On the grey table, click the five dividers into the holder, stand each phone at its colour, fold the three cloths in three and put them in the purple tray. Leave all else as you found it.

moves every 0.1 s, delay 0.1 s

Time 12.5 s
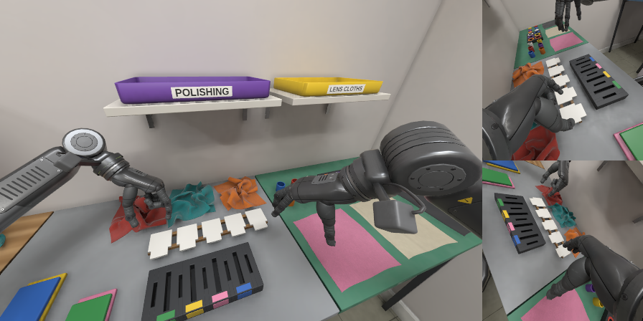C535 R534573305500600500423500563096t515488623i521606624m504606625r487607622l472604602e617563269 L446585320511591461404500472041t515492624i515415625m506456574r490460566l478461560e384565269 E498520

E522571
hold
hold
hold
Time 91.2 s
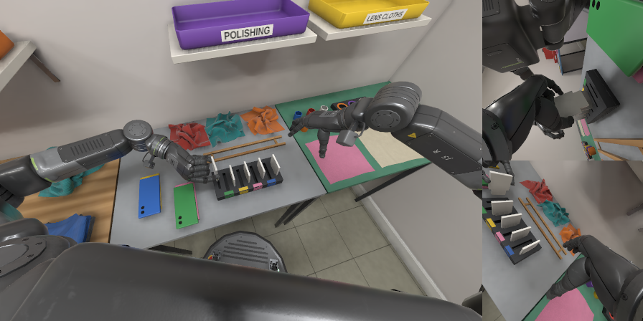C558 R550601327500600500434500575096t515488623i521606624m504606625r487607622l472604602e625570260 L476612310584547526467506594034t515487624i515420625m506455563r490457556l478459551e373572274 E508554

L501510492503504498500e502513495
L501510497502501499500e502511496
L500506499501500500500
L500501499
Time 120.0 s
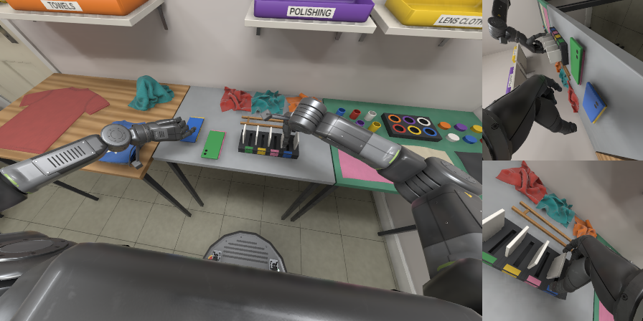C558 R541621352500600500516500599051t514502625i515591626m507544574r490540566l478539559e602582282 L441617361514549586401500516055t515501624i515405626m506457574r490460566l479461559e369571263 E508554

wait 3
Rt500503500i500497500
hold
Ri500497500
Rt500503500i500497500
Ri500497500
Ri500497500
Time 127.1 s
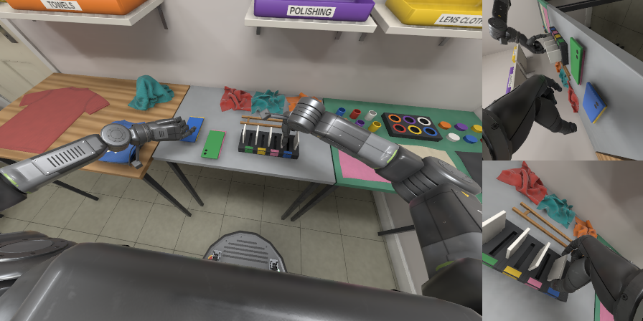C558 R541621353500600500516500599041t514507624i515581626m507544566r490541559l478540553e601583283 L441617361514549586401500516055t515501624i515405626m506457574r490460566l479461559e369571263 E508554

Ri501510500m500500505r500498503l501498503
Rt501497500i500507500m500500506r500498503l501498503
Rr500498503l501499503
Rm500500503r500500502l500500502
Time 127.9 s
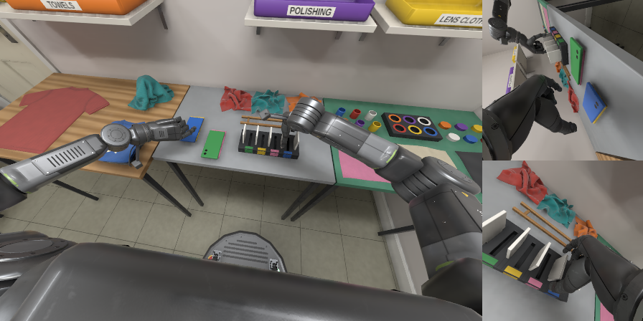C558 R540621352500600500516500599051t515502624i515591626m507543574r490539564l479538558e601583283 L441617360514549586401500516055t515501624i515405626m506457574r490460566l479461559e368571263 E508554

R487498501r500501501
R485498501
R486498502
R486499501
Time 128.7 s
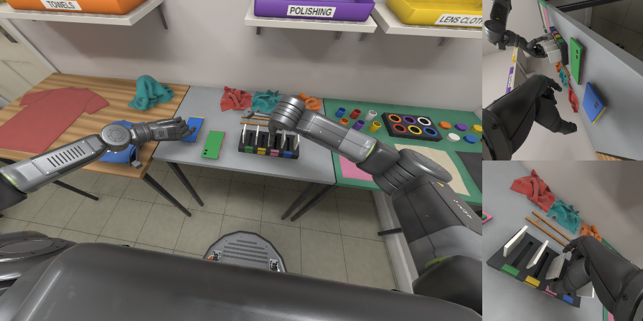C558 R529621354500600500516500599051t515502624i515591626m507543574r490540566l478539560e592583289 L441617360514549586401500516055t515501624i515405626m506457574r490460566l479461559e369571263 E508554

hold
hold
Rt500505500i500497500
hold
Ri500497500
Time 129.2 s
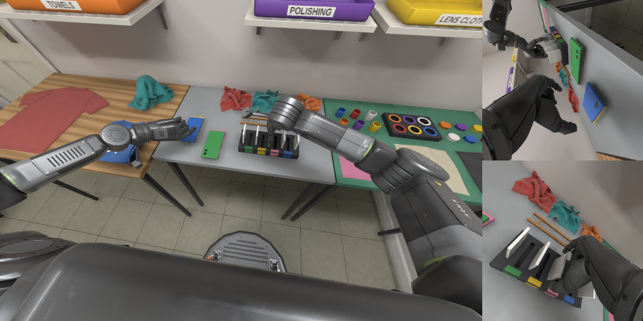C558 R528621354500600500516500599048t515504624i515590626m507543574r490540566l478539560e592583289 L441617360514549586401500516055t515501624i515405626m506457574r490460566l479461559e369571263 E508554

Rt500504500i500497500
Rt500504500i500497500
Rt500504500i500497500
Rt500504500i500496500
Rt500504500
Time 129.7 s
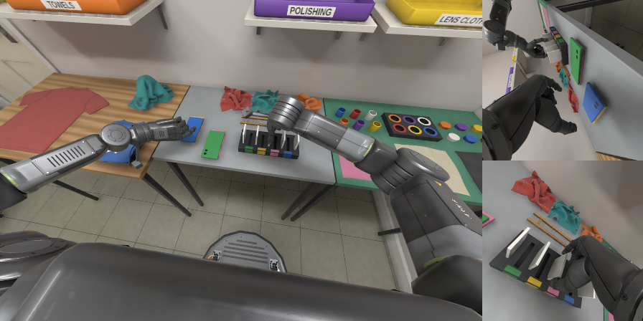C558 R528621354500600500516500599039t515510624i515585626m507543574r490540566l478539560e592583289 L441617360514549586401500516055t515501624i515405626m506457574r490460566l479461559e369571263 E508554

Ri500496500
Rt500498500i500496500
Rt500505500i500494500
Rt501523496i502479496m500500498r500501498l501501498
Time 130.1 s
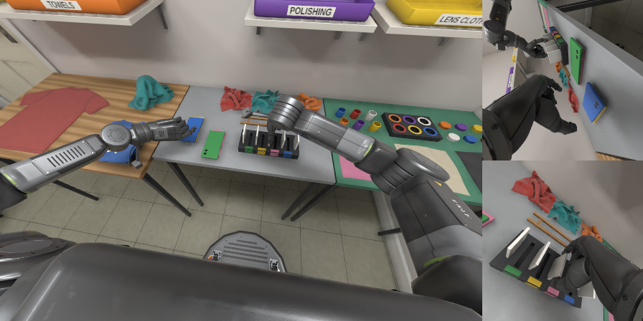C558 R528621354500600500516500599037t515511625i515582626m507543574r490540566l478539560e592583289 L441617360514549586401500516055t515501624i515405626m506457574r490460566l479461559e369571263 E508554

Rt503540489i504465490m500500497r500500497
Rt504544486i505460487m500500497l501500497
Rt504546485i506457486m500500497r500500497l501500497
Ri506457485m500500497r500500497
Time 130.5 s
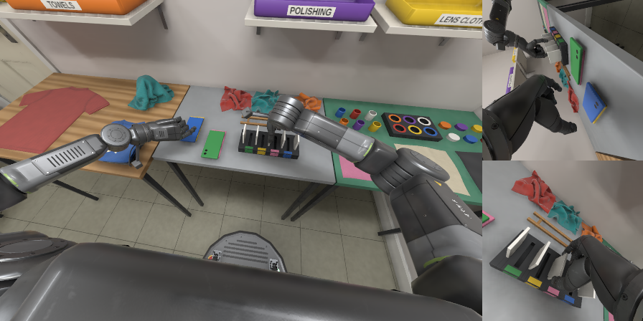C558 R528621354500600500516500599033t515514624i513580625m507544570r490540563l479539557e592583289 L441617360514549586401500516055t515501624i515405626m506457574r490460566l479461559e369571263 E508554

Rm500500497r500500497l500500498
Rm500500497r500500497l500500498
hold
Rm500500497r499501497l500501498
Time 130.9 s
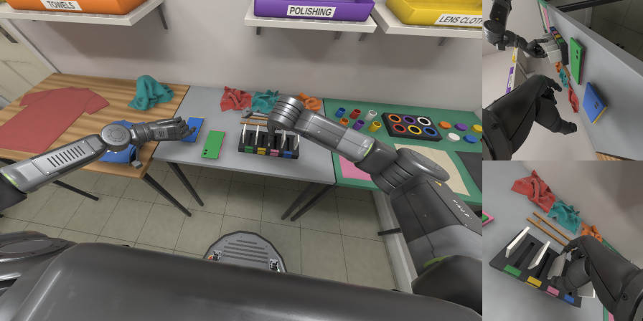C558 R528621354500600500517500599033t516514625i518580626m507544567r491540559l479539554e592583289 L441617360514549586401500516055t515501624i515405626m506457574r490460566l479461559e368571263 E508554

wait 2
R500500500m500501498r500501499l500501499
R500502500
R500504500
R500505500t504545485m500501499r500501499l500501499
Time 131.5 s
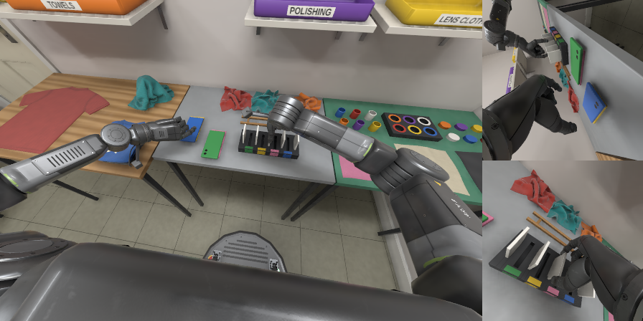C558 R528621354500600500517500599033t516514625i518580626m507544563r490541557l478541552e592583289 L441617361514549586401500516055t515501624i515405626m506457574r490460566l479461559e369571263 E508554

R500507500
R500509500
R501510500
R500511500t505546484r500501500
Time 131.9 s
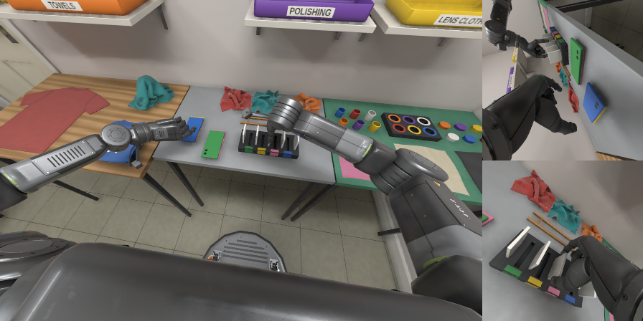C558 R528622355500600500517500598034t516513625i518579625m507545563r490542556l478542551e592584289 L441617361514549586401500516055t515501624i515405626m506457574r490460566l479461559e369571264 E508554

R500512500
R500513500t503546484
hold
R501513499
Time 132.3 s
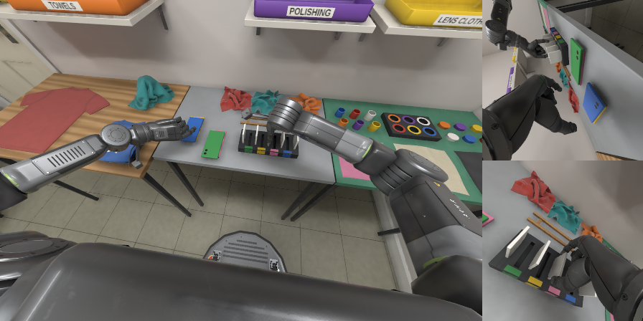C558 R528622355500600501517499599034t516514624i518580625m507545563r490543556l478542551e592584290 L441617361514549586401500516055t515501624i515405626m506457574r490460566l479461559e369571264 E508554

hold
R502513499
hold
hold
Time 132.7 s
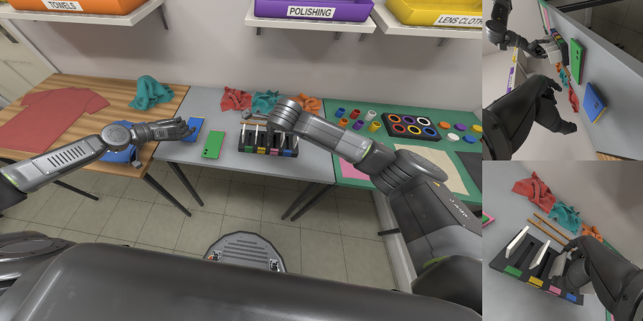C558 R528622355500600502517498599033t515516624i519581625m507545563r490543556l478542551e592584289 L441617361514549586401500516055t515501624i515405626m506457574r490460566l479461559e369571264 E508554

hold
hold
R502509498
R502506498
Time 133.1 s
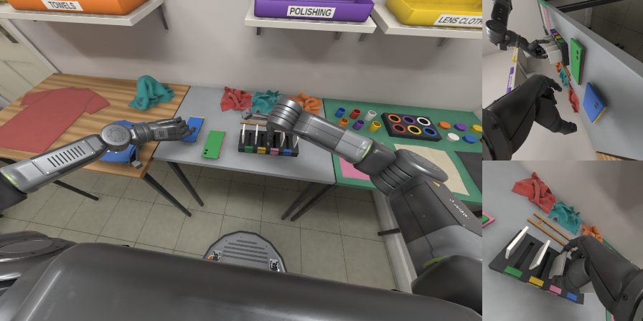C558 R528622355500600502517498599033t515516624i519582625m507545563r490543556l478542551e592584289 L441617361514549586401500516055t515501624i515405626m506457574r490460566l479461559e369571264 E508554

R502504499e498504499
R502501498
R502500498499500500500
R502499499
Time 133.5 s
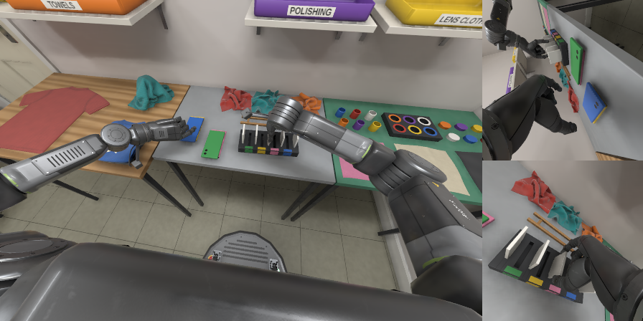C558 R528621355500600501517499599033t515516624i519582625m507545563r490543556l478542551e592584289 L441617360514549586401500516055t515501624i515405626m506457574r490460566l479461559e369571263 E508554

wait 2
Rt503536490i500461490
Rt502528494i498469494m500500499r499501499l500500499
R501499499t501519497i497478497
R501498498t501515498i498483498
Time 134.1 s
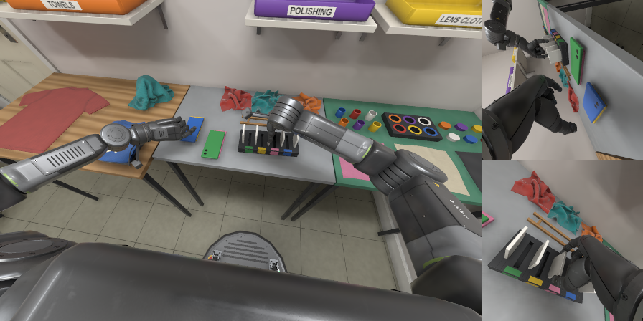C558 R528621354500600501517499599033t515516624i518582625m507545562r490543556l478542551e592584288 L441617360514549586401500516055t515501624i515405626m506457574r490460566l479461559e369571263 E508554

R502497498t502512499i500486499
R503496498t501509499i500488499m500500501l501500501
Rt501508499i500490499r500499500
Rt501507499i500491499m500499502r500499501
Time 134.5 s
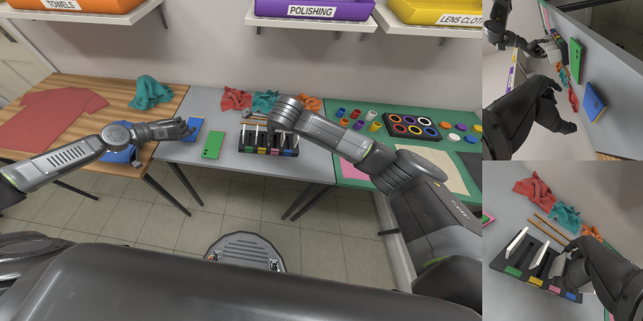C558 R528621354500600500516500599035t514514625i516582625m507545562r489544555l478542550e592584288 L441617360514549586401500516055t515501624i515405626m506457574r490460566l479461559e369571263 E508554

Rt500506499i500492500m500499502r500499502l501499501
Ri500493500m500499503r500499502l501499502
Rt499505500r500499502
Rm500500502r500499502l500499502
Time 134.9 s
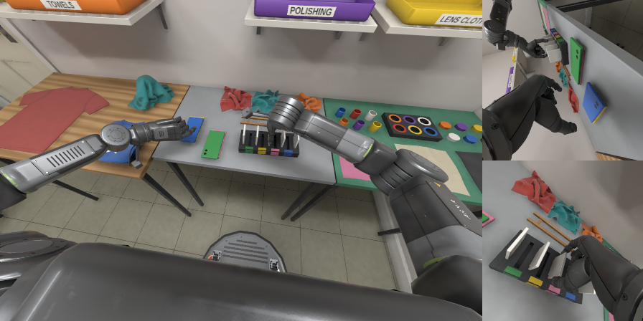C558 R528621354500600500516500599035t514514624i517583626m507544564r490542557l478541552e592584288 L441617360514549586401500516055t515501624i515405626m506457574r490460566l479461559e369571263 E508554

Rm500500502
Rr500500502l500500502
Rm500500502
Ri499494499r500500501l501500501
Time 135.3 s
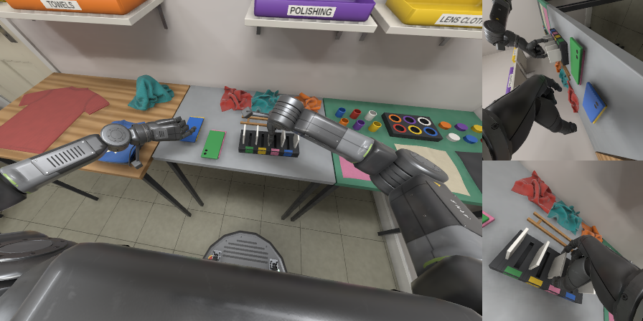C558 R528621354500600500517500599035t514514625i517583626m507544567r490542559l478540554e592584288 L441617360514549586401500516055t515501624i515405626m506457574r490460566l479461559e369571263 E508554

hold
Ri499494500r500499501
Rt500504499
hold
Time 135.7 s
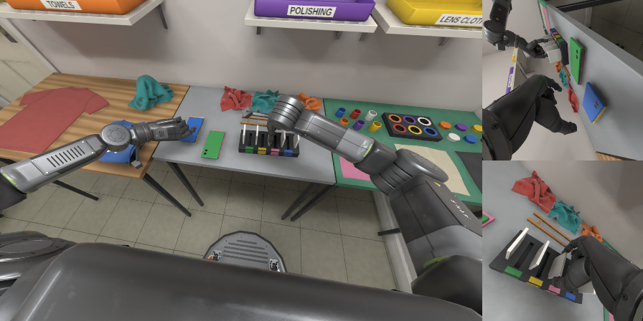C558 R528621354500600500517500599035t513514625i516583625m507544568r490541561l479540555e592584288 L441617360514549586401500516055t515501624i515405626m506457574r490460566l479461559e369571263 E508554

Rl500500501
hold
hold
hold
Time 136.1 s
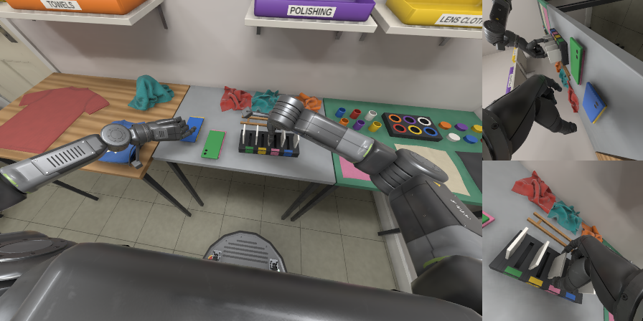C558 R528621354500600500517500599035t513513624i516583626m507544568r490541561l478540556e592584289 L441617360514549586401500516055t515501624i515405626m506457574r490460566l479461559e369571263 E508554

hold
hold
hold
hold
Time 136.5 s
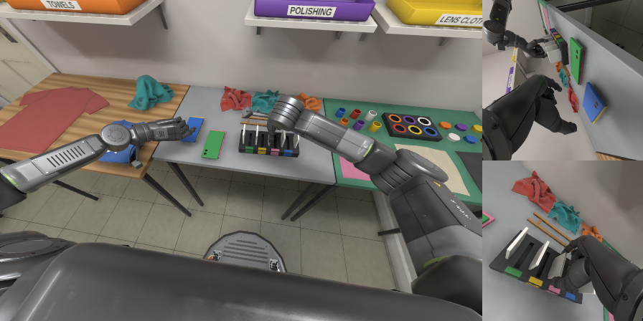C558 R528621354500600500517500599035t513513624i516583626m507544568r490541561l478540556e592584289 L441617360514549586401500516055t515501624i515405626m506457574r490460566l479461559e369571263 E508554

hold
hold
hold
hold
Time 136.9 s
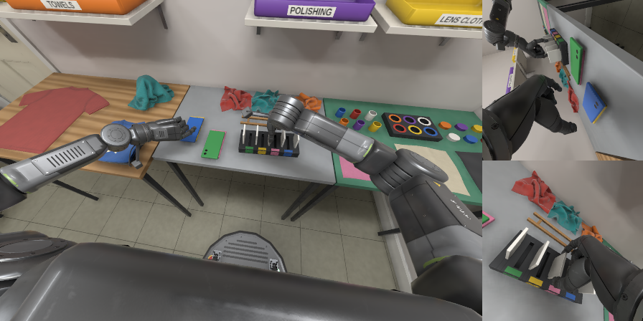C558 R528621354500600500517500599035t513513624i516583626m507544568r490541561l478540556e592584289 L441617360514549586401500516055t515501624i515405626m506457574r490460566l479461559e369571263 E508554

hold
hold
hold
hold
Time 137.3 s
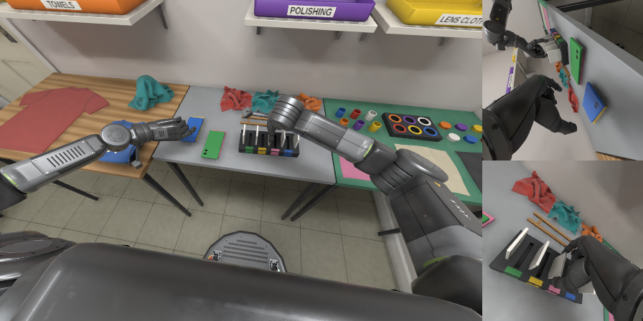C558 R528621354500600500516500599035t513513624i516583626m507544568r490541561l478540556e592584289 L441617360514549586401500516055t515501624i515405626m506457574r490460566l479461559e369571263 E508554

hold
hold
R501499499t500503500i500496500
Rt500501500i500499500
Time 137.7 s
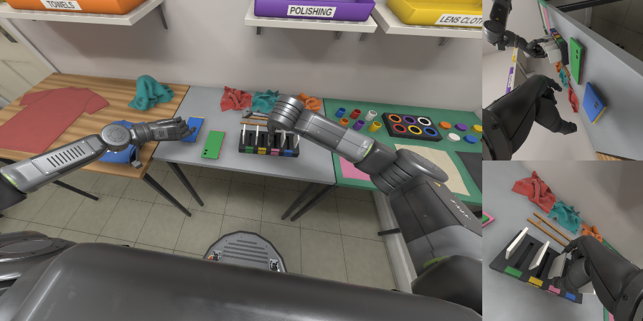C558 R528621354500600500517500599035t513513624i516583626m507544568r490541561l478540556e592584289 L441617360514549586401500516055t515501624i515405626m506457574r490460566l479461559e369571263 E508554

R501500499t500499500i500501500
Rt500498500i500502500
Rt500498500i500502500
Rt500497500i500503500
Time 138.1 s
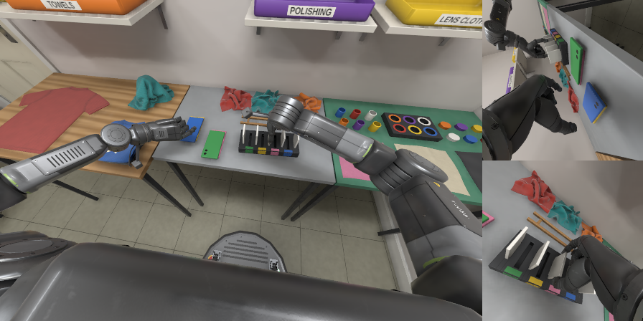C558 R528621354500600500517500599037t513512624i516584626m507544568r490541561l478540556e592584289 L441617360514549586401500516055t515501624i515405626m506457574r490460566l479461559e369571263 E508554

Rt501492500i500507500m500500502r500500501l500500501
Rt501492500i499506500m500499504r500500502l500500502
Ri499503500m500499504
Rt501497500m500500503r500500502
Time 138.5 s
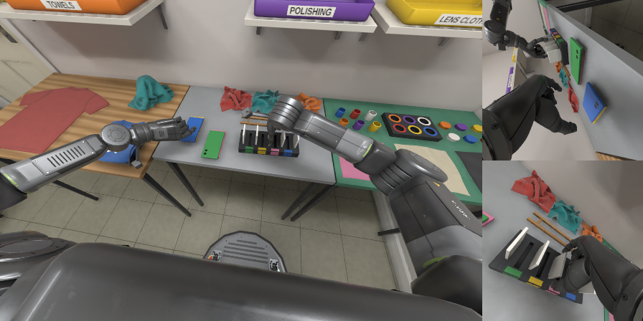C558 R528621354500600500517500599047t514505624i516591626m507544570r490541562l478540557e592584289 L441617360514549586401500516055t515501624i515405626m506457574r490460566l479461559e369571263 E508554

Rm500500502r500500502l501500501
Rr500500502
hold
Rr500499501l500499501
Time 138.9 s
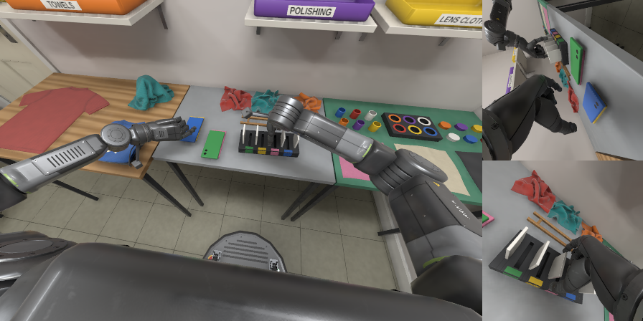C558 R528621354500600500517500599050t515502624i515591626m507543574r490541565l479540558e592584289 L441617360514549586401500516055t515501624i515405626m506457574r490460566l479461559e369571263 E508554

hold
R498499499
R494499500
R491499501500499500500
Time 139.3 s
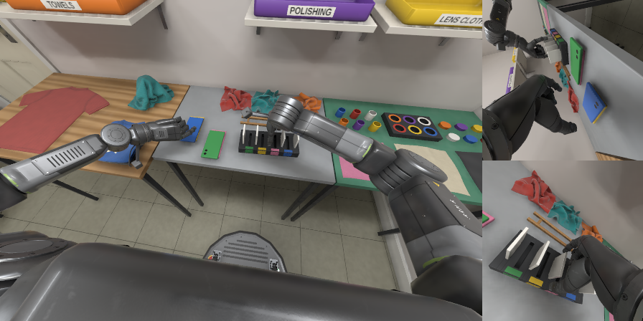C558 R527621354500600500517500599050t515502624i515591626m507543574r490540566l478539559e591584289 L441617360514549586401500516055t515501624i515405626m506457574r490460566l479461559e369571263 E508554

R488499502500498500500
R486498502500498500500
R484498502500498500500
R485498502
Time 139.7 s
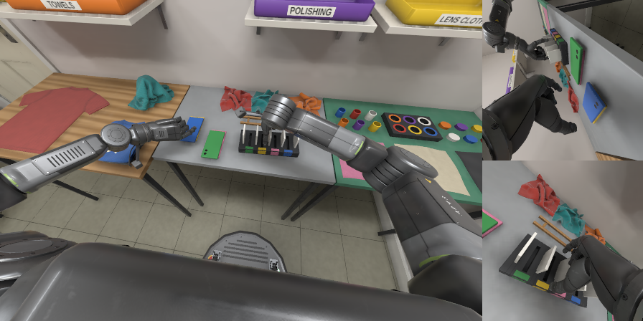C558 R522621355500600500515500599050t515502624i515591626m507543574r490540566l478539559e587584291 L441617360514549586401500516055t515501624i515405626m506457574r490460566l479461559e369571263 E508554

R486498501500498500500
R490499501
R492499500
R496499500
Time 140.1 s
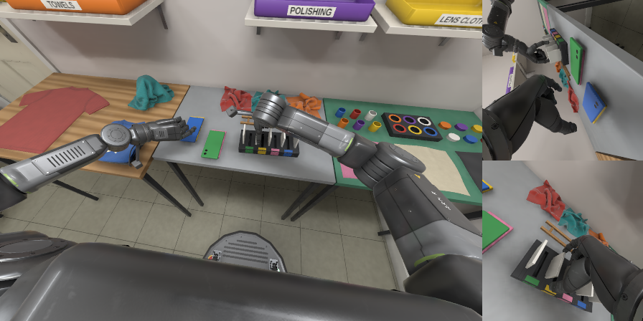C558 R516621356500600499512501599050t515502624i515591626m507543574r490540566l478539559e582583293 L441617360514549586401500516055t515501624i515405626m506457574r490460566l479461559e369571263 E508554

hold
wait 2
Rt500505500i500497500
hold
Rt500505500
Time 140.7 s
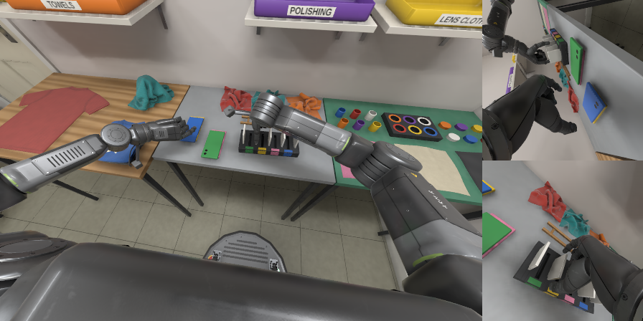C558 R515621357500600499512501599049t515503624i515590626m507543574r490540566l478539559e581583294 L441617360514549586401500516055t515501624i515405626m506457574r490460566l479461559e369571263 E508554

Rt500505500i500497500
hold
Rt500504500i500497500
Rt500504500i500497500
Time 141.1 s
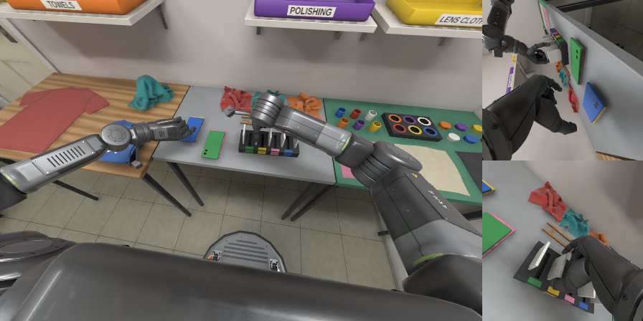C558 R515621357500600499512501599040t515510624i515586626m507543574r490540566l478539559e581583294 L441617360514549586401500516055t515501624i515405626m506457574r490460566l479461559e369571263 E508554

Rt500504500i500497500
Ri500497500
Rt500498500i500496500
Rt500504500
